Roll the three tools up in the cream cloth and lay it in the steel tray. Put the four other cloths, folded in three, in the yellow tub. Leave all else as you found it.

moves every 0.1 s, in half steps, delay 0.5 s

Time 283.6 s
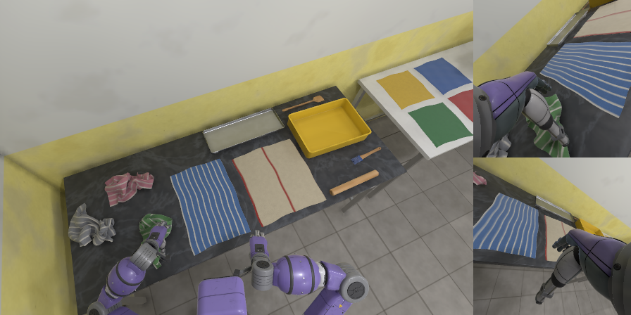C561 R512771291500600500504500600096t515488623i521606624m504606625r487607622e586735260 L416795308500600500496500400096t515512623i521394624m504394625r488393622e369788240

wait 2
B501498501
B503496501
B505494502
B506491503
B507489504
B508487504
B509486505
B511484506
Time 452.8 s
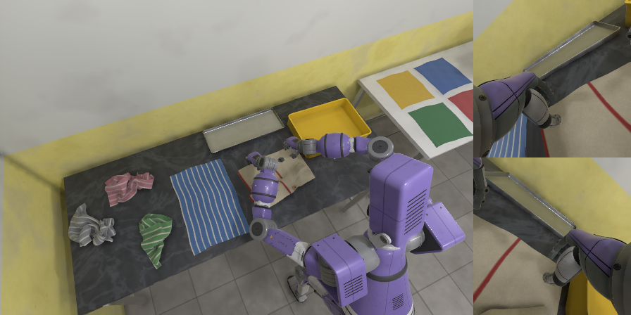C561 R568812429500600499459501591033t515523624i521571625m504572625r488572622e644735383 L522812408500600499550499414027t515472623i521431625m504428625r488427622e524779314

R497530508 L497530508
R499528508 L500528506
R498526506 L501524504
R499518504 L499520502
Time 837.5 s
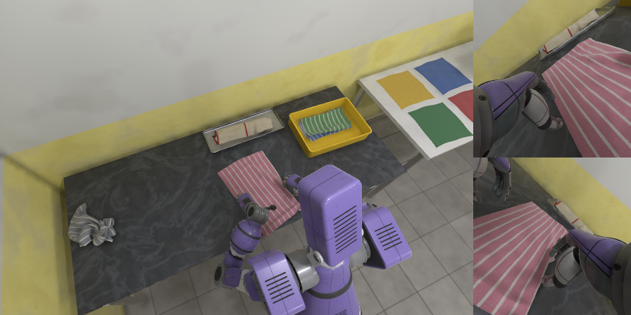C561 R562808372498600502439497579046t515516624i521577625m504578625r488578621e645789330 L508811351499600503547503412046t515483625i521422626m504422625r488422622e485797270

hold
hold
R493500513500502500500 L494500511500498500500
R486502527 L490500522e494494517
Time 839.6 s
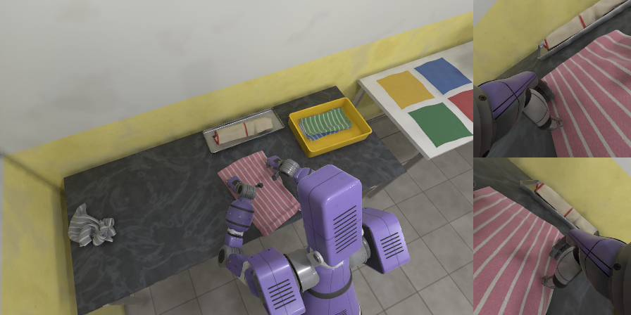C561 R544824405500600500456500590046t515516624i521577625m504578625r488578621e616790342 L495824379500600500555500416046t515483625i521422626m504422625r488422622e489794287

L500502500
R502506501 L500506500
R502512501 L500512500
R500514500 L502516501
R498514499 L502516501
R501516498t500501500 L500516500
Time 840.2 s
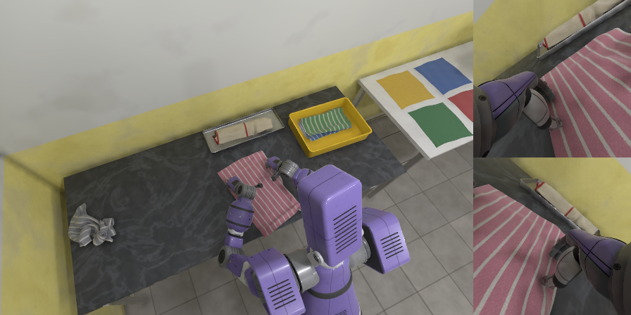C561 R544825405500600500456500590046t515516624i521577625m504578625r488578621e616790342 L495824379500600500555500416046t515483625i521422626m504422625r488422622e489794287

R501514498
R500512500 L500512500t501500500i500500499
Rt501501501m501500501
L500510500
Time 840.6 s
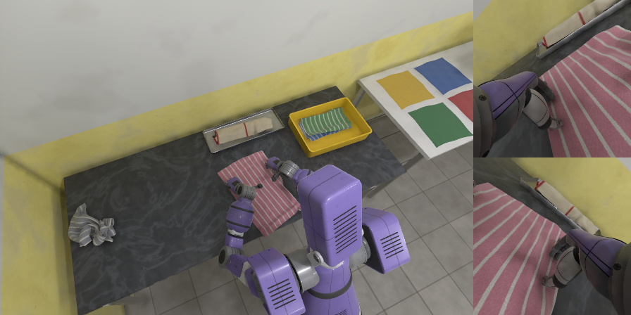C561 R544826406500600501456499590046t515516624i521577625m504577625r488578621e616790342 L496826379500600501555501416046t515484625i521423626m504423625r488422622e490794287

Rm501501501
R501512498
Lt502500500i500500501
Rt501504500i500498501m500498501r500497500 Lt501497500i500502501m500502501r500503500
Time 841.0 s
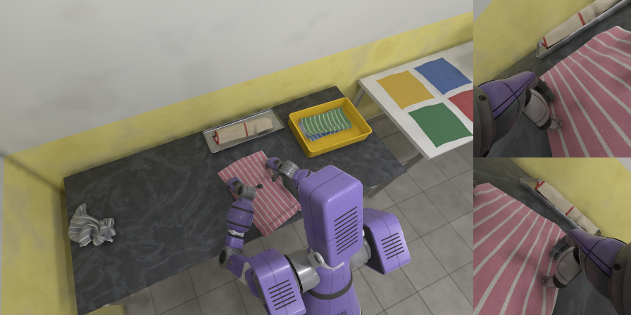C561 R544826406500600501456500590046t514516624i521577625m504577625r488578621e616790342 L496826379500600501555501416046t514484624i521423625m504423625r488422622e490794287

R501510498t501506500i500496501m500495500r500495500 Lt501495500i500504500m500504500r500505500
Ri500495500r500495500 Li500505500m500505500r500505500
R502510501t501506500i500494500m500495500r500495500 L499508497t500495500i500505500m500505500r500505500
R502508501i500494500m500495500r500495500 Li500505500m500505500r500505500
Rt500506500i500495500m500495500r500495500 Lt500496500i500505500m500504500r500505500
Rt500506500i500494500m500495500r500495500 Lt500496500i500505500m500504500r500505500
Rt500506500i500494500m500495500r500495500 Lt501495500i500505500m500504500r500505500
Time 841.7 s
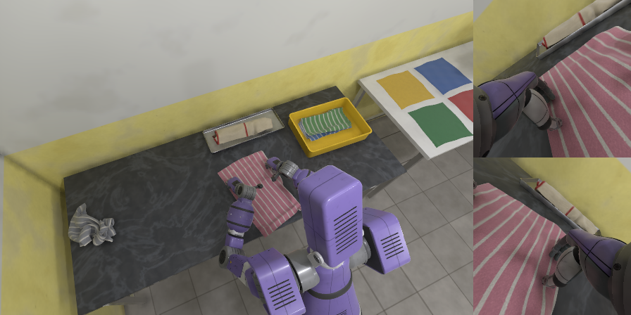C561 R543826405500600500456500590041t515518625i521574626m504574625r488574622e616790342 L496826379500600501555501416042t514482624i521425625m504425625r488426622e490794287

Rt500507500i500494500m500495500r500495500 Lt501495500i500505500m500504500r500505500
Rt500507500i500494500m500495500r500495500 Lt501495500i500505500m500504500r500505500
Rt501507499i500494499m500495500r500495500 L500510500t500495500i500505500m500504500r500505500
Rt501508499i500493499m500495500r500495500 Lt500494500i500506500m500504500r500505500
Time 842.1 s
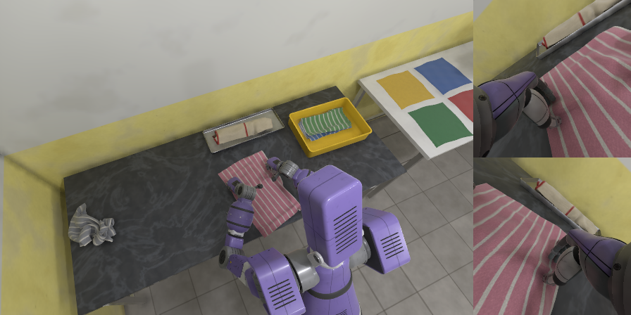C561 R544826405500600500456500590031t515522625i521568626m504568625r488568622e616790342 L496826379500600501555501416033t514479624i521430625m504431625r488432622e490794287

Ri500494500m500495500r500495500 Lt500494500i500506500m500504500r500505500
Rt500505500m500495500r500495500 L498508499t501494500i500506500m500504501r500506500
Rt500505500i500495500m500495500r500495500 Lt501493500i500506500m500504501r500506500
Rt500505500i500494499m500495500r500495500 Lt501493500i500506500m500505500r500506500
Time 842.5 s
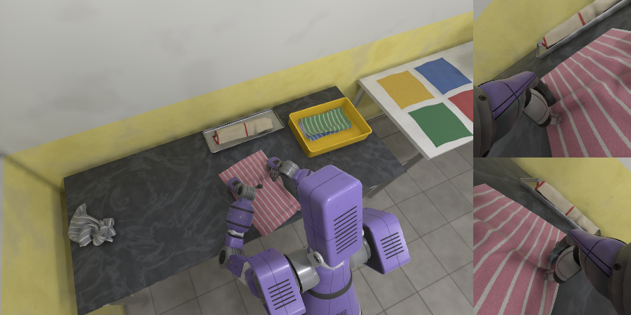C561 R544826405500600500456500590018t514528625i521561626m504561625r488562622e616790342 L496826379500600501555501416023t515474625i521436626m504436625r488438622e490794287

Rt500507500i500493499m500495500r500495500 Lt500492499i500507499m500506499r500506500
R500510500t500502500m500495500r500495500 Lt500496499i500502499m500506500r500505500
Rt501504499i500497499r500495500 Lm500505500
R502510501t502516495i499492497m500496498 Lm500506500
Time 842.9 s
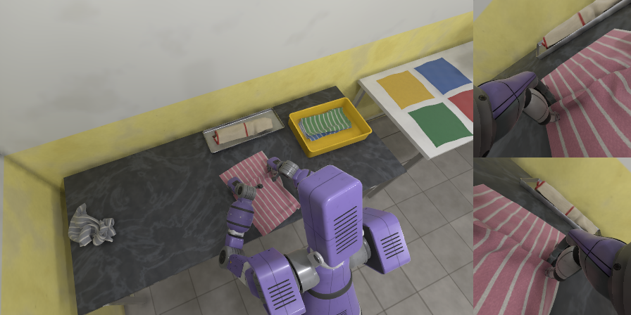C561 R544826406500600500456500590006t515533625i521554626m504555625r488555622e616790342 L496826379500600501555501416013t515469625i521442626m504441626r488445622e490794287

Rt503528489i498486494m500493496 Lt500494499i500504499m500501499
Rt505536483i497481491m500491494 L500508500t501483495i499510497m501503498
R500508500i498481491 Lt503472489i499516494m501506496
Lt504466484i498518491m501509495
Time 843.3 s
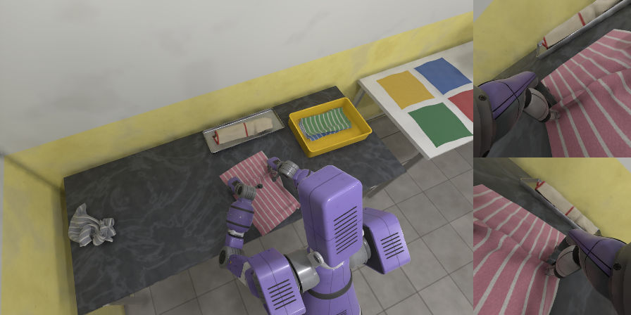C561 R543826405500600500456500590000t514535626i521550626m504550626r488549622e616790342 L496826379500600501555501416007t515468625i521444626m504447626r487452622e490794287

R500508500 Lt504469486i498517492
hold
L498508499i497515493
Lt505471486
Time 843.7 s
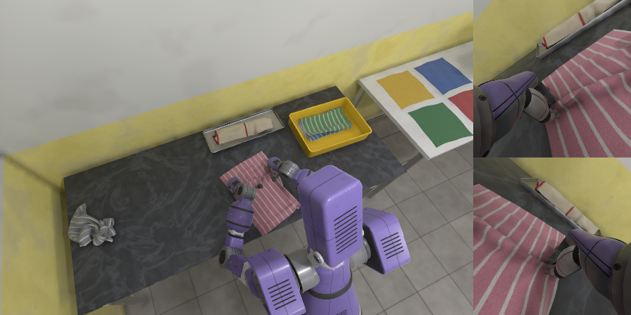C561 R544826405500600500456500590000t515538625i521550626m503549625r488547622e616790342 L496826379500600500555500416000t515464624i521448625m504449625r487453622e490794287

R500510500 L498510499i499516492
hold
hold
Li497515493
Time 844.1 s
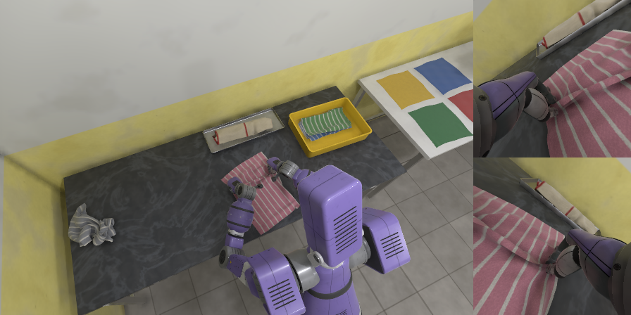C561 R544826405500600500456499590000t515539624i521550626m502548624r488546622e616790342 L496826379500600501555501416000t514461624i522449625m504449625r487453622e490794287

hold
hold
hold
R502508501 L498508499
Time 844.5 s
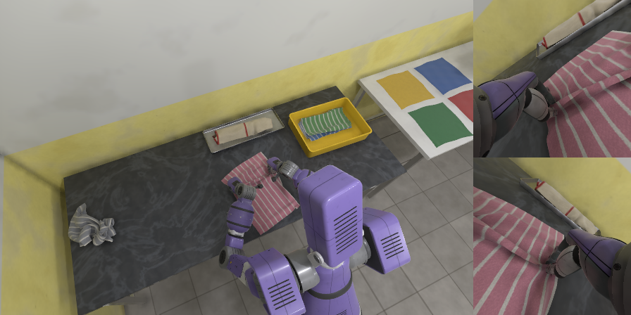C561 R544826405500600501456499590000t515539624i521550626m502548624r488546622e616790342 L496826379500600501555501416000t513461624i523450624m504449625r487453622e490794287

hold
hold
hold
hold
R500510500
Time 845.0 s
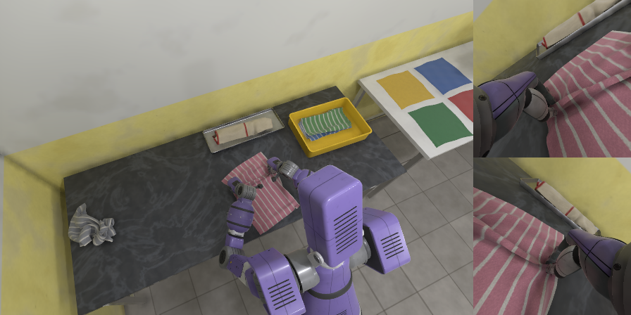C561 R544826405500600501456499590000t515539624i521550626m502548624r488546622e616790342 L496826379500600501555501416000t512461623i520450625m504449625r487453622e490794287

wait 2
R500494500500500500500t504530486i498482492m503494497 L499494497500500500500t506473487
R500478500502500501500t504529487 L499476497501500503500t506474488i500514493m500509496
R500454500504500501500t503528487i498483492m502494497 L498452499503502503500t506475489i500513494
R501436498506500502500t503528488 L501434498505502504500m501508496
R501428498508502503500t503527488i498484493 L501424498507504505500t507476490
R501424498509502505500 L500420500507506505500
R500420500509502505500 L497420501509506505500i495511495
R502418501509502505500i498484493 L497418503511506506500m501509496e479480518
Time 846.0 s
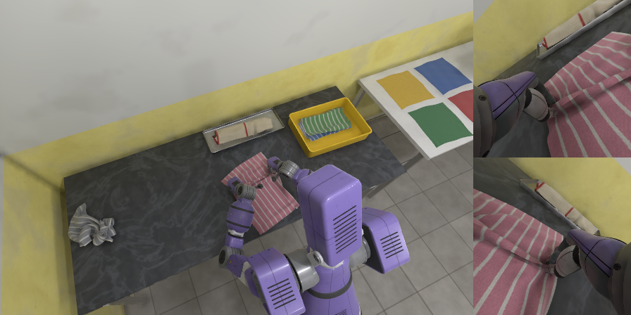C561 R543823405499600501456498590000t515539625i521550625m505549625r488546622e616790342 L496823379499600501554502416000t511461623i518449624m503449625r487453622e489794287

R503420499511502504500t503526489 L496420505511508506500t505479491
R503418499511502504500 L495420507511508506500i497513494
R503418499511502504500 L495418507511508506500
R503418499511500506500e498476525 L494418506511508506500
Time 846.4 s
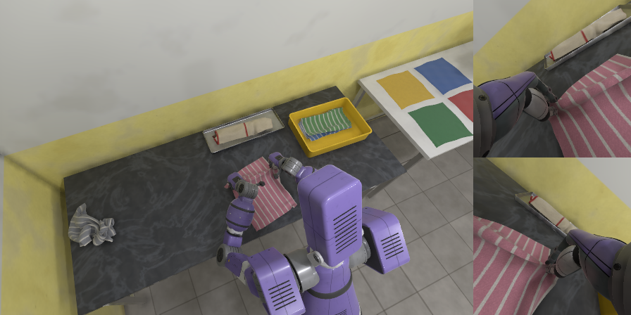C561 R544807405496600508457492590000t515539625i521550626m504549625r488546622e617788345 L496807379496600507551508415000t513459623i525450625m503448625r487453622e486791290

R503420499511500506500 L493420508511508506500t507479491
R504418499511502504500 L493420508511508506500
R502418501511504504500 L495418507511506506500
R502418501511504504500 L495418507511506506500
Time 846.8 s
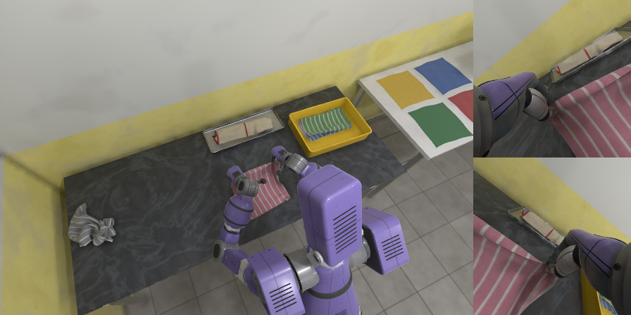C561 R544789405493598516459483589000t515539625i520551626m504549625r488546622e615784349 L495789380492598516546518413000t511458623i520449625m503448626r487453622e483786295

R502418501513504507500 L495418507513506505500
R502420501513504507500 L495420507513504505500e486462527
R499420502511504504500 L493418508511504504500
R499418502511506504500 L493418508511504504500
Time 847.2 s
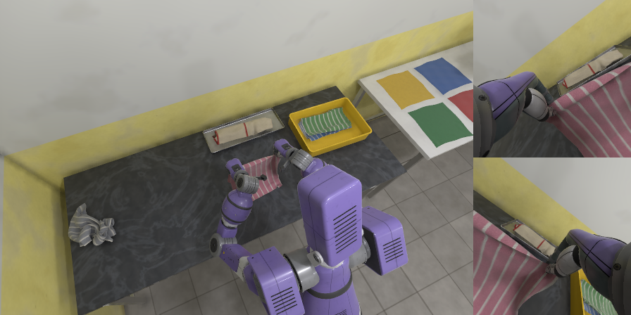C561 R544771405489596524460473588000t515539625i520551626m504549625r488546622e613779354 L493771382489596524540527412000t510459623i518449625m503448626r487453622e480780301

R501420503511506504500 L495422509513504505500
R501418503513504505500 L495420509513504507500
R501428503511504504500 L494428506511504506500
R501438503509504503500e489460517 L494436506509504503500
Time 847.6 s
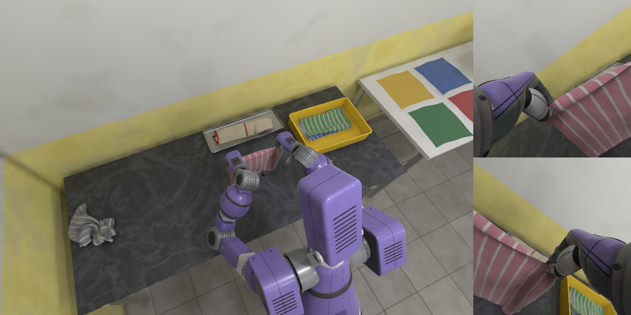C561 R544753406486593533465464586000t515539625i520550626m504549625r488546622e609771360 L493754384486593533536536414000t510459623i518449625m503448626r487453622e478772308

R501452503508502503500 L495452507508502503500
R501468503506502502500 L496468505506502502500
R501486503 L497484503
hold
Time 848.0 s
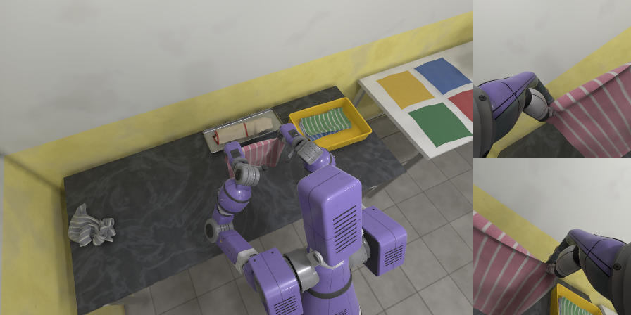C561 R544736406485590542469455584000t515539625i520550626m504549625r488546622e604763364 L492736386484589542531545416000t510459623i518449625m503448626r487453622e477763313

hold
hold
hold
hold
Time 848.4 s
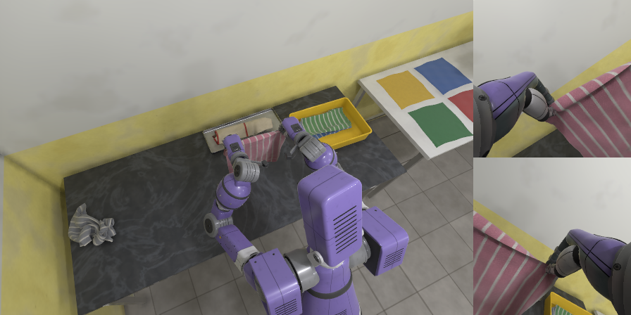C561 R544727406484587547471451582000t515539625i520550626m504549625r488546622e603758367 L491727388483587546529549418000t510459623i518449625m503448626r487453622e477759316

hold
hold
hold
hold
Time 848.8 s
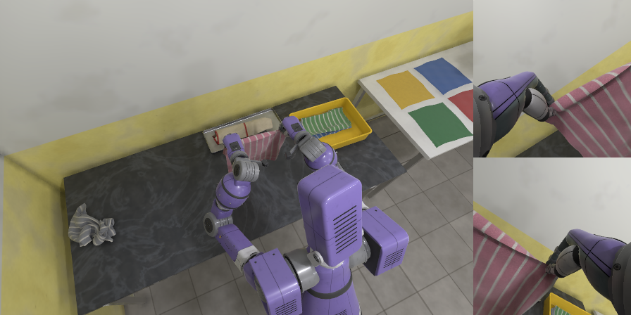C561 R544727406484587547471451582000t515539625i520550626m504549625r488546622e603758367 L491726388483587547529549418000t510459623i518449625m503448626r487453622e477759316

hold
hold
hold
hold
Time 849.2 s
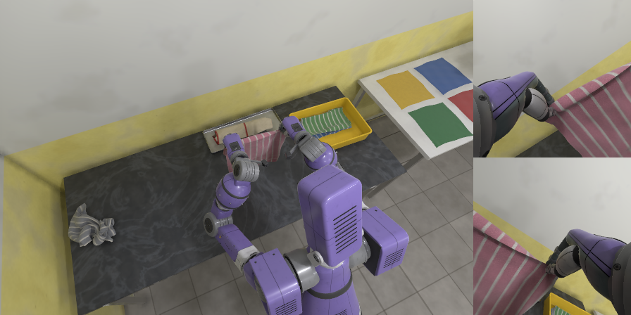C561 R544727406484587547471451582000t515539625i520550626m504549625r488546622e603758367 L491726388483587547529549418000t510459623i518449625m503448626r487453622e477759316

hold
hold
hold
hold
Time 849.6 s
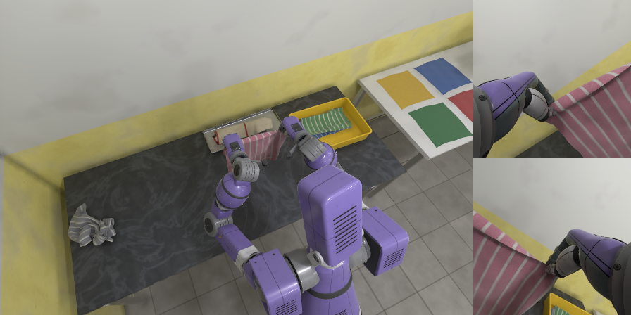C561 R544727406484587547471451582000t515539625i520550626m504549625r488546622e603758367 L491726388483587547529549418000t510459623i518449625m503448626r487453622e477759316

hold
hold
hold
hold
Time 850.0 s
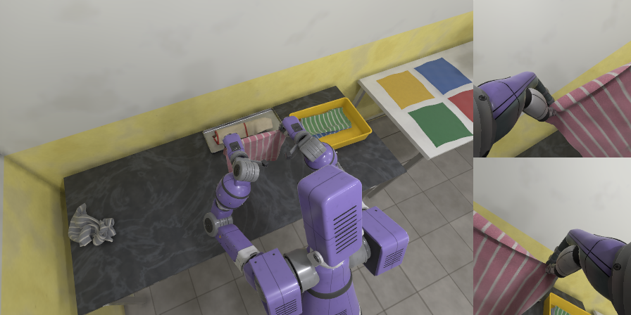C561 R544727406484587547471451582000t515539625i520550626m504549625r488546622e603758367 L491727388483587547529549418000t510459623i518449625m503448626r487453622e477759316

hold
hold
hold
B500498500
B501495500
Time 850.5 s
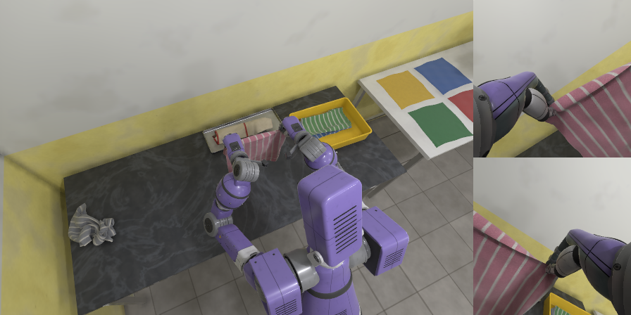C561 R544727406484587547471451582000t515539625i520550626m504549625r488546622e603758367 L491727388483587547529549418000t510459623i518449625m503448626r487453622e477759316

B501492500
R503502503 B502490500
B502487501
B502485501
B503483500
L500502500 B503480500
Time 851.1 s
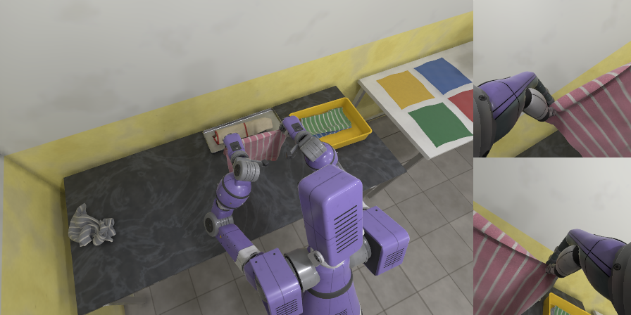C561 R545727407484587547471451582000t515539625i520550626m504549625r488546622e604758367 L493727389484587547529549418000t510459623i518449625m503448626r487453622e478759317

B503478501
B504476501
B504475500
B504472500
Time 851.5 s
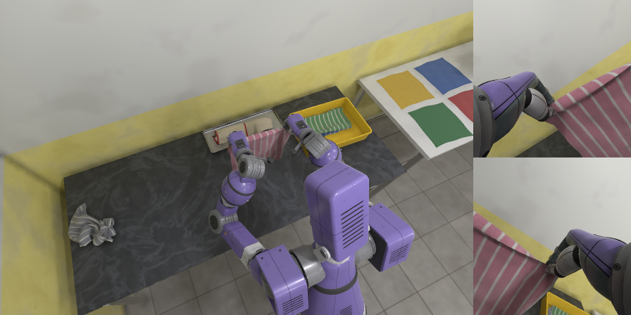C561 R550726410484587547471451582000t515539625i520550626m504549625r488546622e609758371 L498726391483587547529549418000t510459623i518449625m503448626r487453622e483759320

B504471501
B505469501
B505468501
B506466501
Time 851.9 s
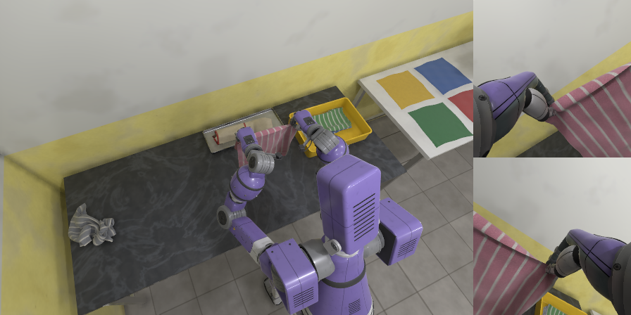C561 R559726415484587547471451582000t515539625i520550626m504549625r488546622e618758376 L506727396483587547529549418000t510459623i518449625m503448626r487453622e492759325

B506464501
B506463501
B506462501
B506461501
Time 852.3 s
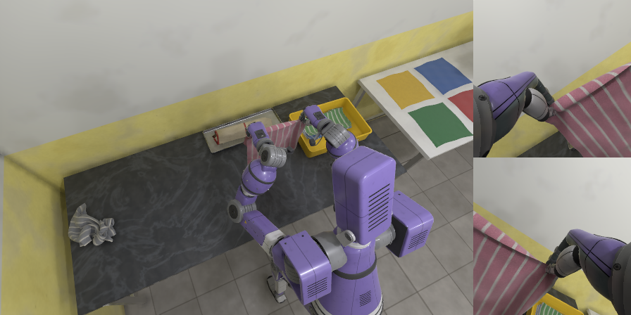C561 R570726422484587547471451582000t515539625i520550626m504549625r488546622e629758383 L518727403483587547529549418000t510459623i518449625m503448626r487453622e503759331

B506460501
B506459501
B506460501
B506460501
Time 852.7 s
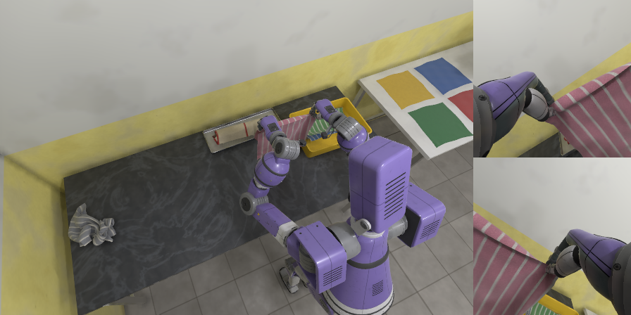C561 R583727430483587547471451582000t515539625i520550626m504549625r488546622e642758391 L531727411483587546529549418000t510459623i518449625m503448626r487453622e517759339

B506460501
B506460501
B507459501
B507460501
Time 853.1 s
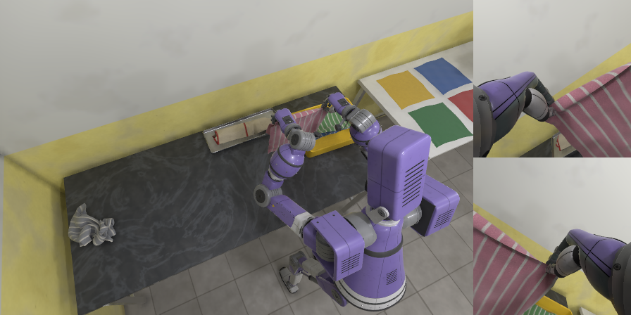C561 R598727439483587546470451582000t515539625i520550626m504549625r488546622e657758400 L546727420483587546530549418000t510459623i518449625m503448626r487453622e532759348

B506460501
B506460502
B506462501
B506462501
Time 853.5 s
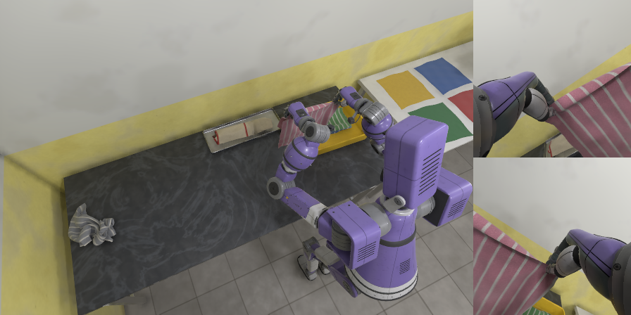C561 R613726448483587546470451582000t515539625i520550626m504549625r488546622e672758409 L560727428483587546530549418000t510459623i518449625m503448626r487453622e547759356

B506464501
B505465501
B505466501
B505468501
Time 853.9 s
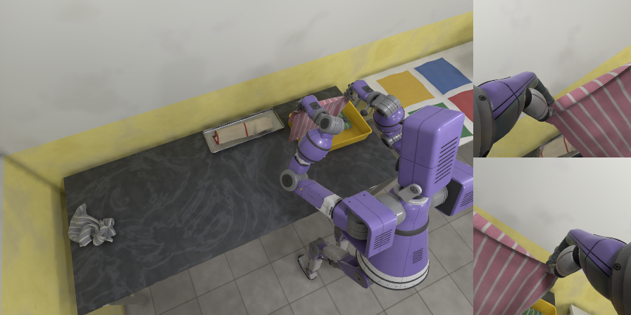C561 R627726456483587546470451581000t515539625i520550626m504549625r488546622e686758418 L575727437483587546530549418000t510459623i518449625m503448626r487453622e561759365

B505470501
B505470501
B504472501
B504474500
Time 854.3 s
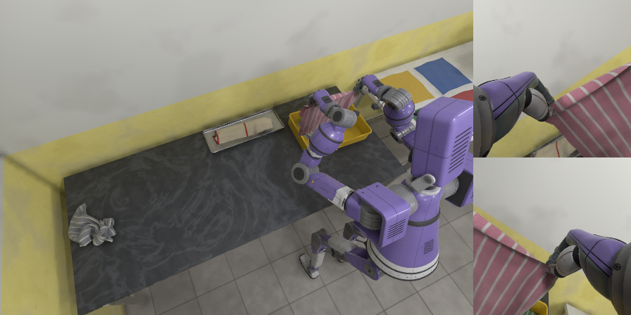C561 R640727464483587546469451581000t515539625i520550626m504549625r488546622e699758426 L588727445483587546530549419000t510459623i518449625m503448626r487453622e575759372

B503477500
B503479501
B503482501
B503483500
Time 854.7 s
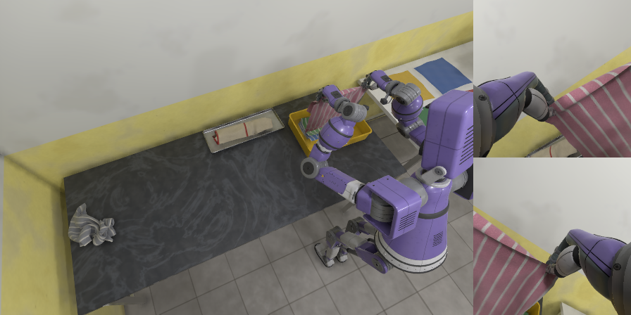C561 R650727471483587546469451581000t515539625i520550626m504549625r488546622e710758433 L598727451482587546531549419000t510459623i518449625m503448626r487453622e585759379

B502485500
B502488500
B502491500
B501493500
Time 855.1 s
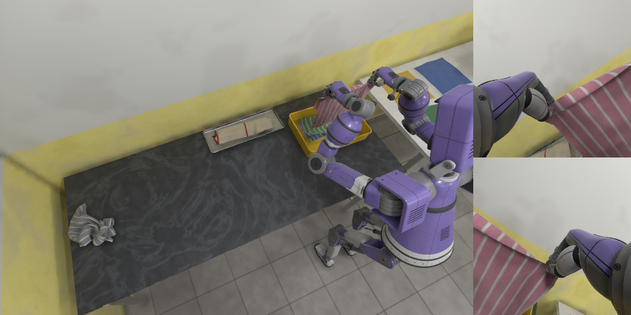C561 R658727476483587546469451581000t515539625i520550626m504549625r488546622e718758438 L606727456482587546531549419000t510459623i518449625m503448626r487453622e593759384

B501495501
hold
hold
hold
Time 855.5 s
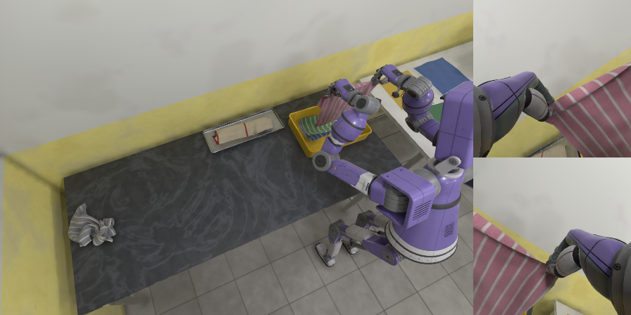C561 R663726479483587546469451581000t515539625i520550626m504549625r488546622e722758440 L611727459482587546531549419000t510459623i518449625m503448626r487453622e598759386

hold
hold
R502500501 L502500501
R500500500 L500500500
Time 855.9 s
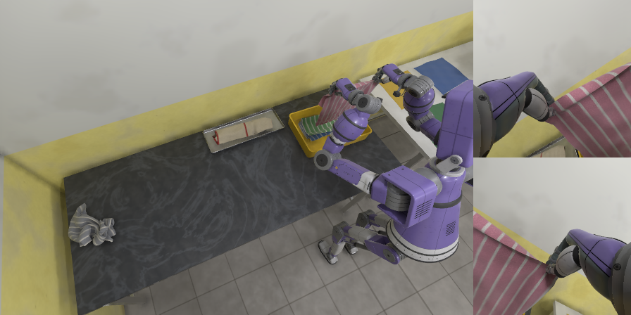C561 R664727479482587546469451581000t515539625i520550626m504549625r488546622e723758441 L611727459482587546531549419000t510459623i518449625m503448626r487453622e599759387

hold
hold
hold
hold
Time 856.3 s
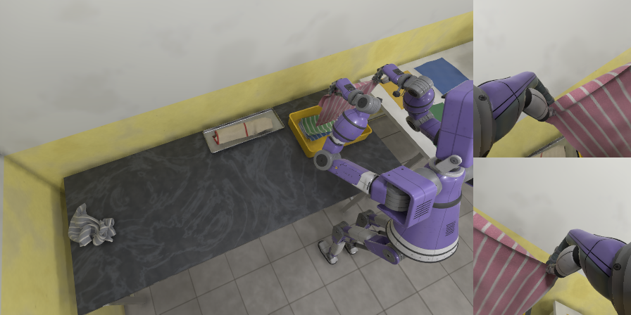C561 R664726479483587546469451581000t515539625i520550626m504549625r488546622e723757441 L612726459482587546531549419000t510459623i518449625m503448626r487453622e599759387

hold
hold
hold
R503510499 L502510501
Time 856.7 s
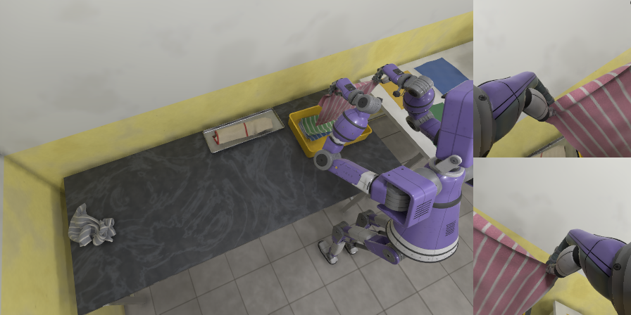C561 R663726479483587546469451581000t515539625i520550626m504549625r488546622e723757441 L612726459482587546531549419000t510459623i518449625m503448626r487453622e599759387

R508522496498500499500 L504520499498502499500
R511534493496502499500 L509532499496502499500
R512538491494502498500 L511540498494502498500
R511544493494502498500 L511546498494502498500
R508550494494502498500 L510550497494502498500
R506552496494502498500 L507550498494502498500
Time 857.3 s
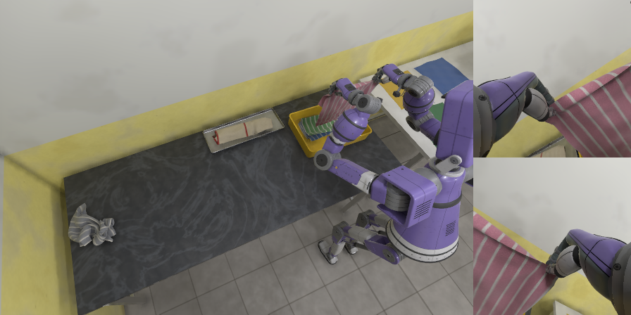C561 R664728479483587546469451581000t515539625i520550626m504549625r488546622e724759441 L612728459482587546531549419000t510459623i518449625m503448626r487453622e599760387

R503552497494502498500 L502552501494502498500
R500552500494500498500 L500552500494502498500
R499552502494500498500 L499552502494500498500
R497548508492500497500 L497548508492500497500
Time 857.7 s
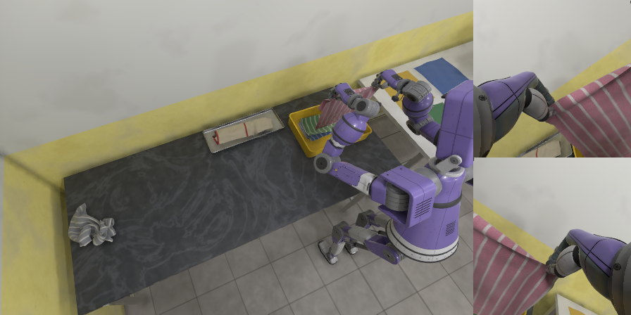C561 R666736477484589543470454584000t515539625i520550626m504549625r488546622e727765438 L614736459484589543530546416000t510459623i518449625m503448626r487453622e600766384

R495546513492500497500 L495546515492500497500
R490536528492500497500 L491536526492500497500
R486528540494500498500 L487528538495500496500
R485526541496500499500 L485526541496500499500
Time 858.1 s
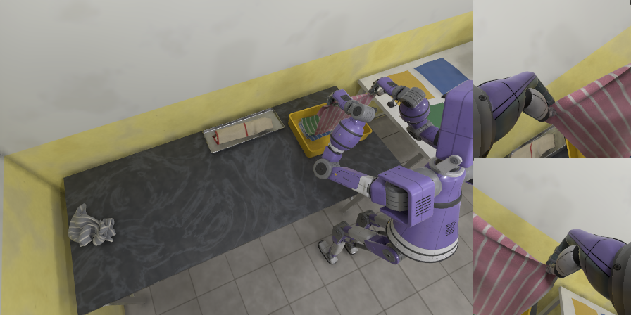C561 R667748477486591539470458586000t515539625i520550626m504549625r488546622e730772434 L615748458486591539530542414000t510459623i518449625m503448626r487453622e601772379

R486532540496500499500e501498503 L485530541496500499500
R487534536496500499500 L487534538
R487536536 L488536534498500499500
R488538534498500499500 L486538533496500499500
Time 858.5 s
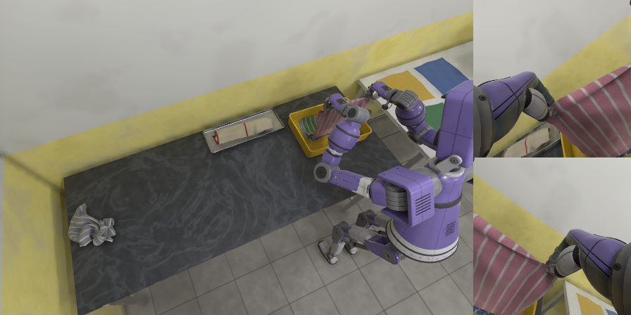C561 R665756481488593534469464588000t515539625i520551626m504549625r488546622e731774433 L614756462488593534531536412000t510459623i518449625m503448626r487453622e602774379

R488540534496500499500 L486538533
R488538534496500499500 L488538534498500499500
R488538534 L487538536496500499500
R487536536498500499500 L487536536496500499500
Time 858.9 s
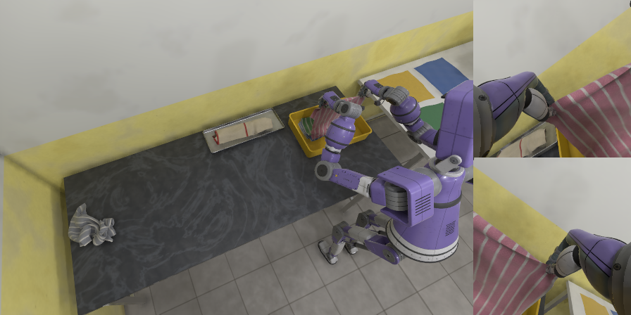C561 R662763489489594531469467589000t515539625i520551626m504549625r488546622e730774433 L611763471489594532531534411000t510459623i518449625m503448626r487453622e604774380

R487538536496500499500 L487536536
R488536534496500499500 L488538534498500499500
R488536534 L488536534496500499500
R489532532498500499500 L489532530
